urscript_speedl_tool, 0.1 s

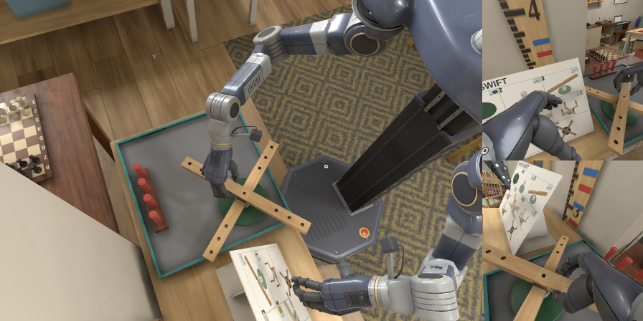R 10 887 298, 33 93 -17, -49 1 -87, 25, tips 16 27 124, 24 68 125, 8 68 125, -10 43 56, -22 42 51. L 208 775 60, -19 88 43, 91 0 41, 96, tips 15 12 123, 21 -106 124, 4 -106 125, -13 -107 122, -28 -104 102. Base. Camera 985, 4 92 39, 100 -4 0

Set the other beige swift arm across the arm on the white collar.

speedl(in_tool([-0.010, 0.000, 0.017, 0.00, 0.00, 0.00]), a=5) # right
rq_move(226) # right
set_thumb([0.000, 0.000, 0.000]) # right
set_index([0.000, 0.000, 0.000]) # right
set_middle([0.000, 0.000, 0.000]) # right
set_ring([0.000, 0.000, 0.000]) # right
set_little([0.000, 0.000, 0.000]) # right
speedl(in_tool([0.000, 0.000, 0.000, 0.00, 0.00, 0.00]), a=5) # left
rq_move(0) # left
set_thumb([0.000, 0.000, 0.000]) # left
set_index([0.000, 0.000, 0.000]) # left
set_middle([0.000, 0.000, 0.000]) # left
set_ring([0.000, 0.000, 0.000]) # left
set_little([0.000, 0.000, 0.000]) # left
set_base([0.000, 0.000, 0.00])
